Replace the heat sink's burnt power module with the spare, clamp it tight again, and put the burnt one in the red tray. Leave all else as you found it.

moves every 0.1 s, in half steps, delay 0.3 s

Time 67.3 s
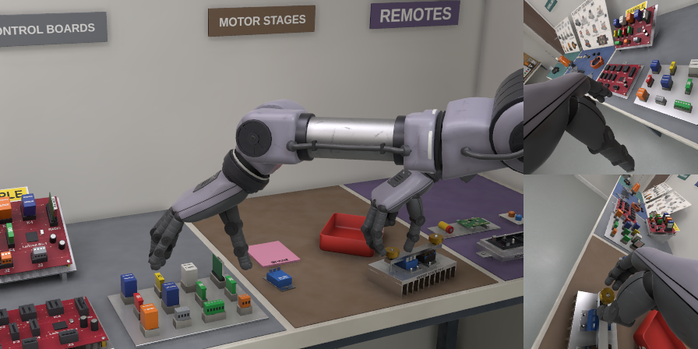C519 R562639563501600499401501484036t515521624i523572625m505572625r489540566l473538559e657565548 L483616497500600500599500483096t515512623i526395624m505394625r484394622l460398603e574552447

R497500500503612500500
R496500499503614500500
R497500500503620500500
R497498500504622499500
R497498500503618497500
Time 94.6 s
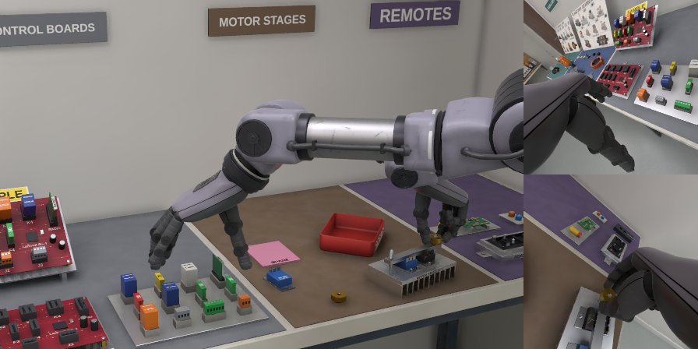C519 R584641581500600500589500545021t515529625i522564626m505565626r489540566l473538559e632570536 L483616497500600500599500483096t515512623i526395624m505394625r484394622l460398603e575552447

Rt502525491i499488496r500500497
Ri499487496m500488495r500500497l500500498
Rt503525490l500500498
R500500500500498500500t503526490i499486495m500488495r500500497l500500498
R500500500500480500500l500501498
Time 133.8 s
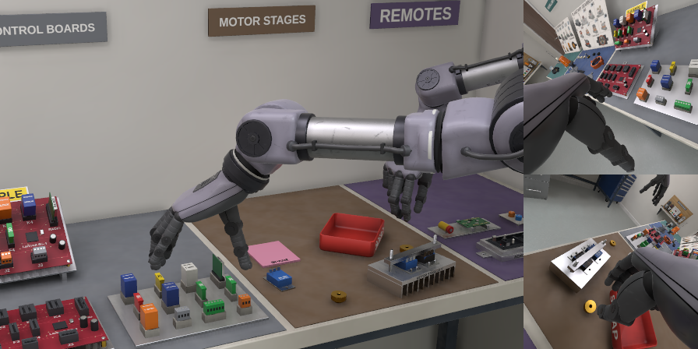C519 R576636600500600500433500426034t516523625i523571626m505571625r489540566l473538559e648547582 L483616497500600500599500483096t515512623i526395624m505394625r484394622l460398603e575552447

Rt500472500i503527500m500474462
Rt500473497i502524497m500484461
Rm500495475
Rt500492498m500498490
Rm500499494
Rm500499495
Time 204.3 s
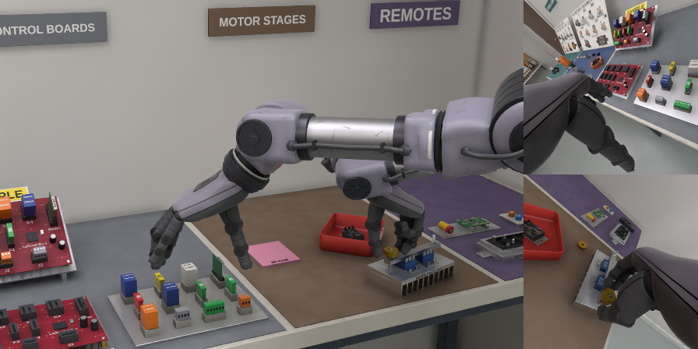C519 R561640563500600499583501556036t515521624i523572625m505572626r489540565l473538559e610567523 L483616497500600500599500483096t515512623i526395624m505394625r484394622l460398603e575552447

R501496499501374501500
R501498499501374501500
R501498499500376503500
R501498499500376503500
R503498500500384503500
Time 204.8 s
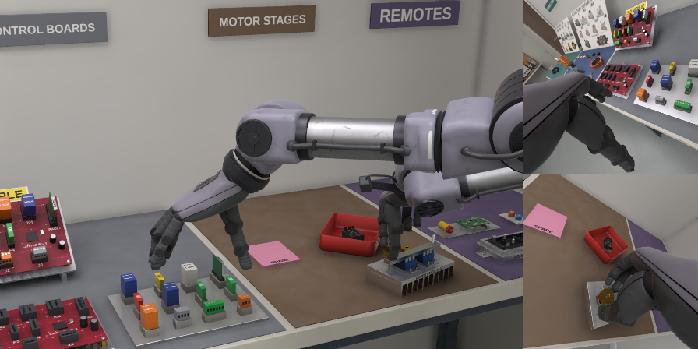C519 R561639563502600499489501599036t515522624i523572625m505572626r489540566l473538559e636570515 L484616497500600500599500483096t515512623i526395624m505394625r484394622l460398603e575552447

R500498500500388503500
R499498501499390501500
R500498503499388501500
R499498501499386501500
R500498500497384500500
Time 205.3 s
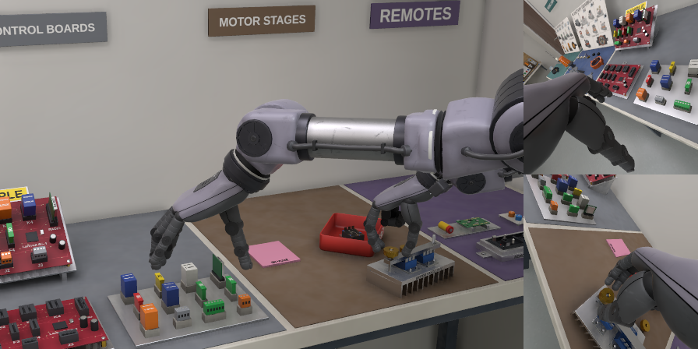C519 R561639563501600501409501541036t515522624i523572625m505572626r489540566l473538559e656568525 L484616497500600500599500483096t515512623i526395624m505394625r484394622l460398603e575552447

R499498499497380500500
R499498501497374500500
R499496501496374499500
R499496501496374499500
R497496500496376499500
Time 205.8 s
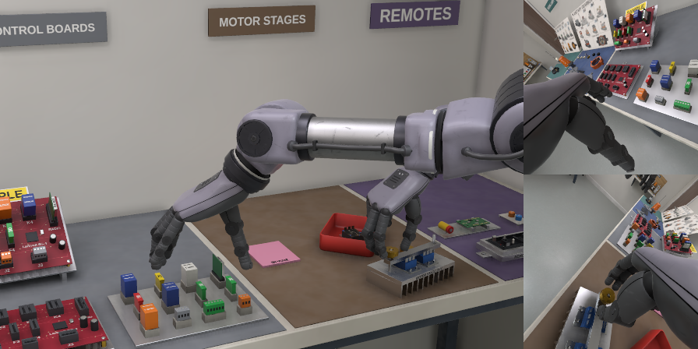C519 R562639563500600503417502444036t515522624i523572625m505572626r489540566l473538559e654564551 L484616497500600500599500483096t515512623i526395624m505394625r484394622l460398603e575552447

R497498500497372497500
R497498500499372499500
R499498499500376497500i500499500m500498500
R499496499499394496500t500504500i500496500m500495500
R497496497499424496500i500495500m500495500
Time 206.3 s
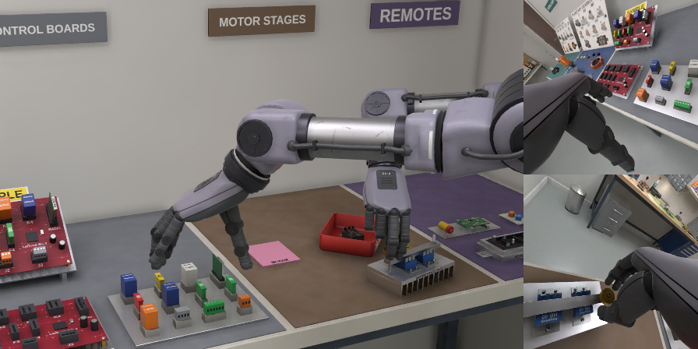C519 R561639563498600501513501401036t515522624i523572625m505572626r489540566l473538559e626564555 L483616497500600500599500483096t515512623i526395624m505394625r484394622l460398603e575552447

R500502500500456497500t500504500i500495500m500494500
R500508500t500504500i500495500m500494500
R500508500i500495500m500494500
Rt500499500i500495500m500494500
Ri500497500m500499499
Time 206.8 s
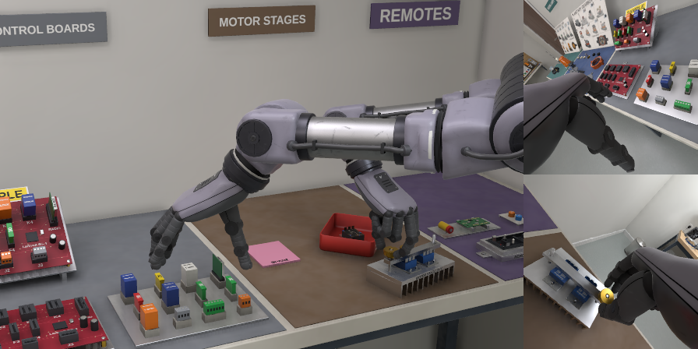C519 R561639563499600499573500432025t515526624i522567625m505565626r489540566l473538559e607563544 L484616497500600500599500483096t515512623i526395624m505394625r484394622l460398603e575552447

Rt501507499i500498499m500497498r500500499
Rt501514497i500495498m500494497r500500497l500500498
R499500501500516500500t502519495i499491497m500490496
R500500500501540499500r500500497l500500497
R501500501501574499500t502517495i499490497m500490496r500500497
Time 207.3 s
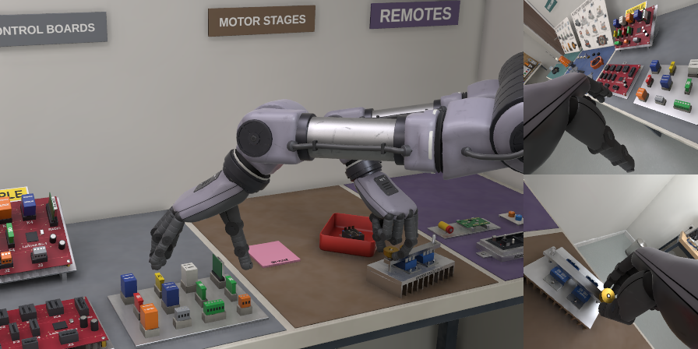C519 R561640563499600500573500432021t515527624i522563625m505562625r489540565l473538559e606563544 L484616497500600500599500483096t515512623i526395624m505394625r484394622l460398603e575552447

R500500503500602500500l500500498
R500500503500620500500r500500497l500500498
R501500501500626500500
R500500500499624501500r500501497l500501498
R500500500499628501500
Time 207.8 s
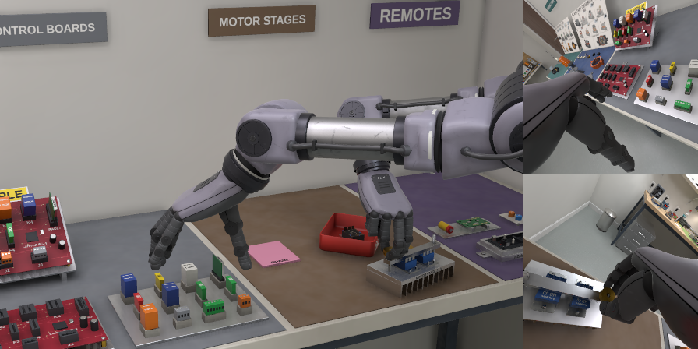C519 R561640563500600501524501403018t514529624i522563625m505561625r489540561l473538555e615564551 L483616497500600500599500483096t515512623i526395624m505394625r484394622l460398603e575552447

R500500500500628503500r500501498l500501498
R501500499500626503500
R501500499500622503500
R501500499500618503500t503518495r500502499l500501499
R501500499501614501500
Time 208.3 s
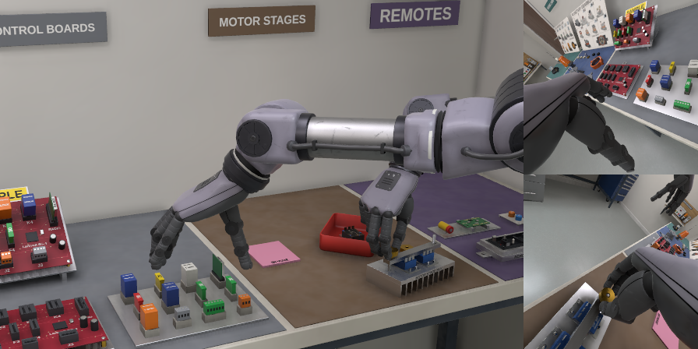C519 R560640563502600501424502435018t514529624i522563625m505560625r488541557l473539552e644564556 L484616497500600500599500483096t515512623i526395624m505394625r484394622l460398603e575552447

R501500499501610501500
R501500499501606501500
R500500497503606500500
R500500497503610500500
R499502499503616500500
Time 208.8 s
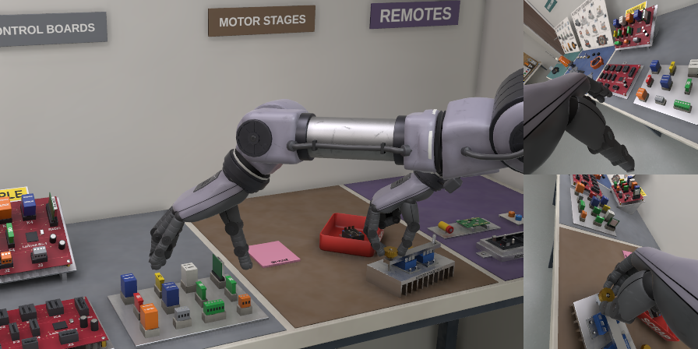C519 R561640563501600499404501528018t514528624i522563625m505560625r488543556l472540551e657567535 L484616497500600500599500483096t515512623i526395624m505394625r484394622l460398603e575552447

R499500499503622500500
R499500499501628499500
R499500499501628499500
R499500499501628499500
R499500499501624499500
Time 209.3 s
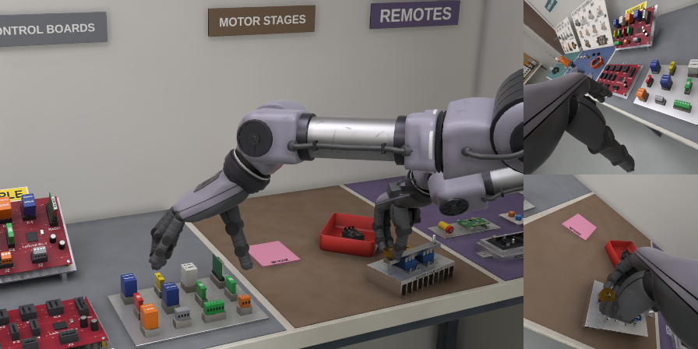C519 R561640563500600499472501596018t514528624i522563625m505560625r488543556l472540551e646570517 L484616497500600500599500483096t515512623i526395624m505394625r484394622l460398603e575552447

R497500500501626499500
R497500500500624497500
R497498500500600497500
R499498499499572499500t503515496i499493498m500493498
R501498499499540499500t501506499i500497499m500497499
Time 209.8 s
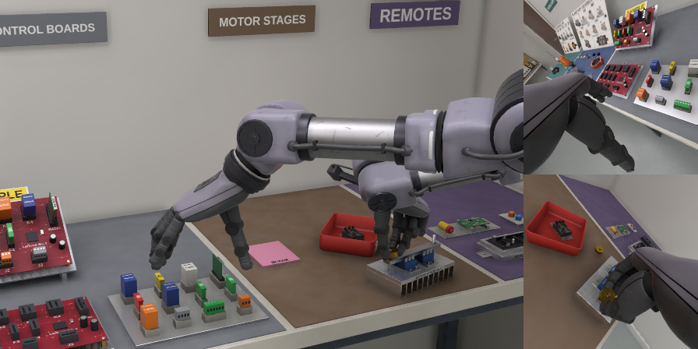C519 R561641563498600500574501568018t514529624i522562625m505560625r488543556l472540551e619569519 L484616497500600500599500483096t515512623i526395624m505394625r484394622l460398603e575552447

R500496500t499500500i500500499m500501500
Rt499500500i500501500
Rt500500499m500501499
Rt500499499i500501500
Rt500498500i500502500m500503500
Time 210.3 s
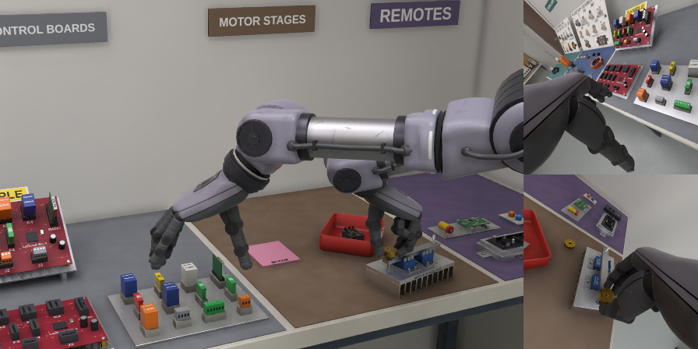C519 R561640563499600500596501529021t514527625i522564625m505562626r488543556l472540551e607566526 L484616497500600500599500483096t515512623i526395624m505394625r484394622l460398603e575552447

Rt501494500i501506500m500508500r500499502l500499502
Ri501507500m500509500r500499505l500499504
Rt501497500r500499505l501498505
R500500500500496500500r500499505l500499505
R500500500500478500500r500499505l500499504
R501500499500452500500r500499504
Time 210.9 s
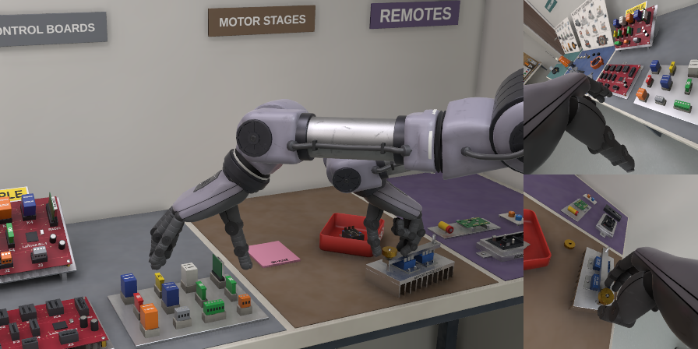C519 R561640563499600500596500530035t515521624i523571625m505570625r488542559l473539554e607566526 L484616497500600500599500483096t515512623i526395624m505394625r484394622l460398603e575552447

R500498497500416500500r500499503
R500498497500392500500
R501496499501378499500
R503496500503374500500
R500498500501372501500
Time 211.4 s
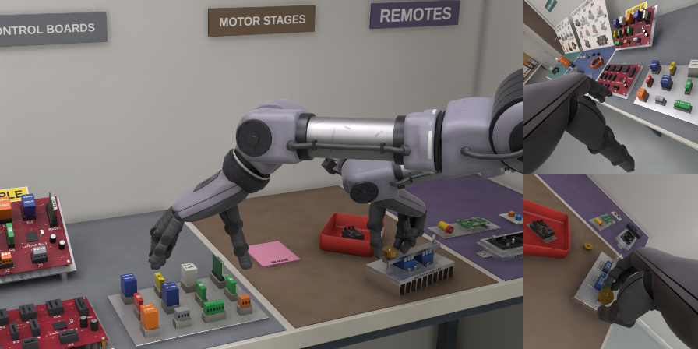C519 R560640563500600499575501566036t515521624i523572625m505572625r489540566l473537559e613568522 L483616497500600500599500483096t515512623i526395624m505394625r484394622l460398603e575552447

R500500500501372501500
R500498500501376501500
R501498499500374503500
R501498501500380503500
R501498504500386503500
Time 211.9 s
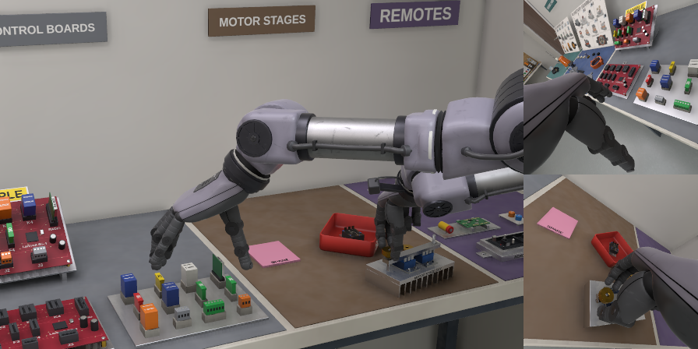C519 R561639563501600500475500597036t515521624i523572625m505572625r489540566l473537559e639570515 L484616497500600500599500483096t515512623i526395624m505394625r484394622l460398603e575552447

R500498503499392501500
R499498501499392501500
R499498501499390501500
R499498501497390500500
R499498501497384500500
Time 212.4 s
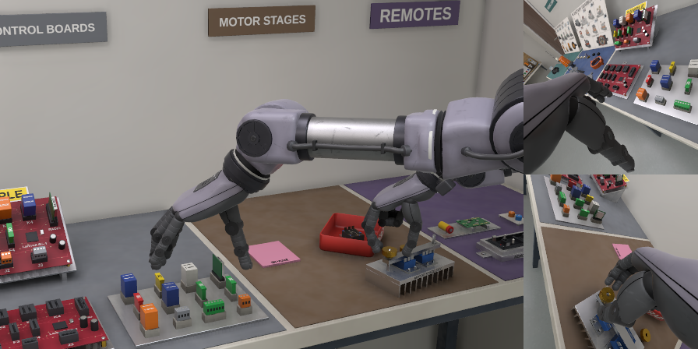C519 R561639563501600501404501530036t515521624i523572625m505572625r489540566l473537559e657568528 L484616497500600500599500483096t515512623i526395624m505394625r484394622l460398603e575552447

R499498501497380500500
R499496501497376500500
R499496501496374499500
R497496503496372499500
R496498501496374499500
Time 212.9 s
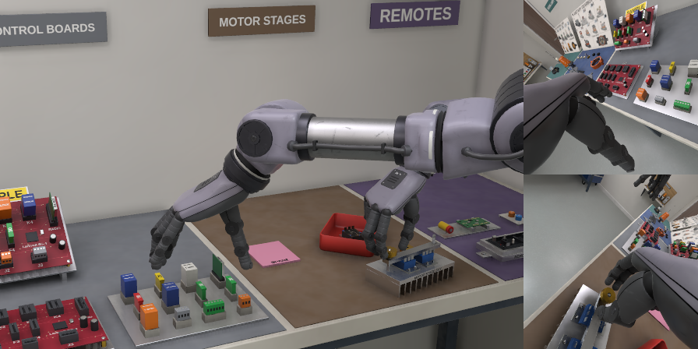C519 R561639563500600502423501436036t515521624i523572625m505572625r489540566l473537559e651564553 L484616497500600500599500483096t515512623i526395624m505394625r484394622l460398603e575552447

R497498500497374497500
R499498499500374497500
R499496499500384497500t500502500i500498500m500498500
R499496499499412496500t500505500i500496500m500496500
R499498501500440497500i500496500m500496500
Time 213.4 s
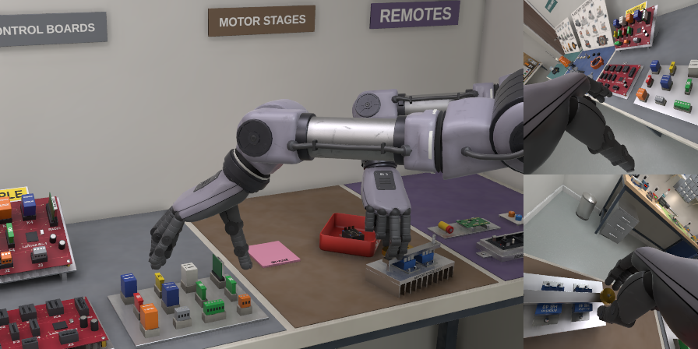C519 R561639564499600500524501403036t515521624i523572625m505572625r489540566l473537559e622564555 L484616497500600500599500483096t515512623i526395624m505394625r484394622l460398603e575552447

R499504501501472499500t500504500i500496500m500496500
R500508500501490499500t500503500i500496500m500496500
Rt500503500i500496500m500496500
Rt500504500i500496500m500496500
Rt500504500i500496500m500501500
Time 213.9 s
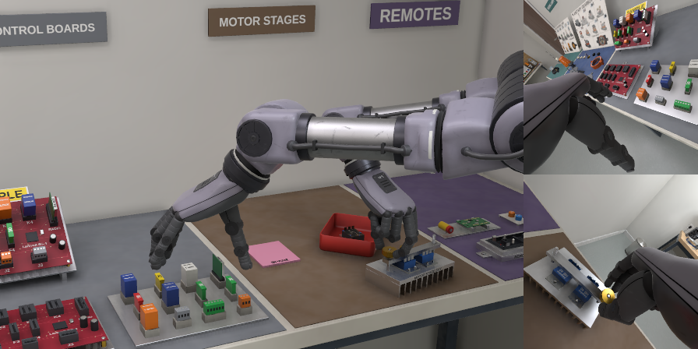C519 R561640564499600500573500431026t515526624i522567625m505567625r489540566l473537559e606563545 L484616497500600500599500483096t515512623i526395624m505394625r484394622l460398603e575552447

R500502500t500502500i500499500m500499500
Rt501509497i500496498m500495498r500500498l500500499
Rt501512496i500495498m500493497r500500497l500500497
R500500500500508500500r500500497
R500500500500528500500t501512497i500494499m500493498r500500497l500500498
R501500499500556500500m500494498r500500497l500500498
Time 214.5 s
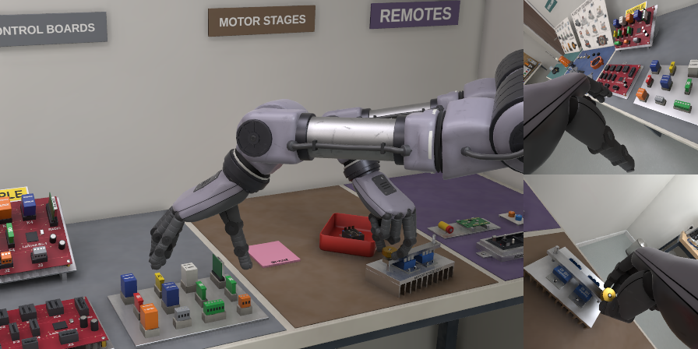C519 R561640564500600500573500432020t515529624i522564625m505564625r489540565l473538558e605562544 L484616497500600500599500483096t515512623i526395624m505394625r484394622l460398603e575552447

R501500499500590500500m500493498r500500497l500500498
R501500499500612500500t501513496r500500497l500500498
R501500499499624501500t502515496i499493498m500492498r500501497l500501498
R503500497499626501500t502517495i499492498m500491497l500501498
R503500497499626501500i499492497r500501498l500501498
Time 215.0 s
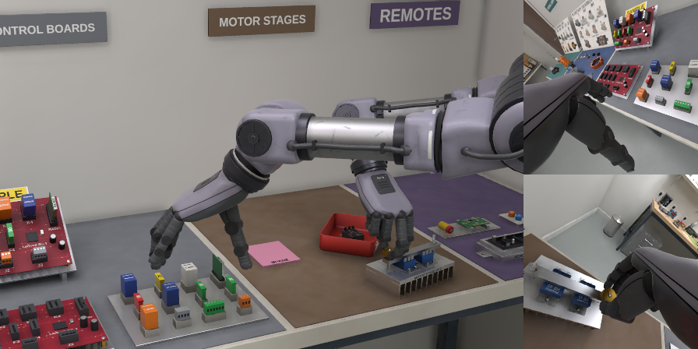C519 R561640564500600501534501406019t515530624i522563625m505564625r489540560l473538554e612563550 L483616497500600500599500483096t515512623i526395624m505394625r484394622l460398603e575552447

R501502496499626501500t503517495m500491496r500501498
R500502497500628503500r500501499l500501499
R500500497500626503500
R500500497501620501500
R500500497501618501500
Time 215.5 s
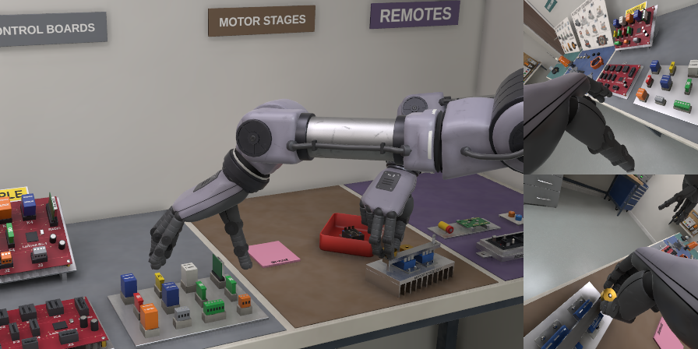C519 R561640563501600500432501427018t514530624i522562625m505564625r488542556l473539552e642564557 L483616497500600500599500483096t515512623i526395624m505394625r484394622l460398603e575552447

R500500497503612503500
R500500497504608501500
R500500497503606500500
R499500499503610500500
R499502499503612500500
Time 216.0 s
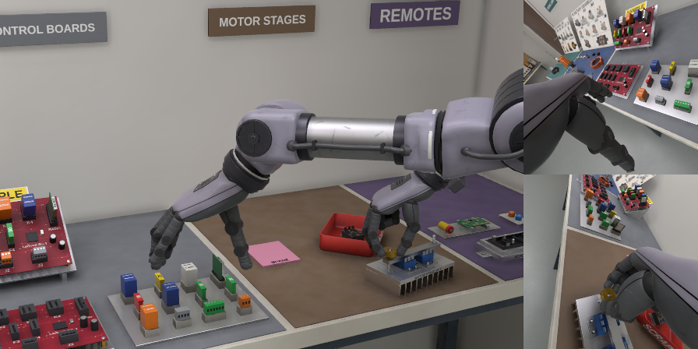C519 R561640563500600499402500520018t514530624i522563625m505564625r488542556l472539551e657567537 L484616497500600500599500483096t515512623i526395624m505394625r484394622l460398603e575552447

R499502499501618499500
R499500499501626499500
R499500499503624497500
R499500499503626497500
R500500500500628497500
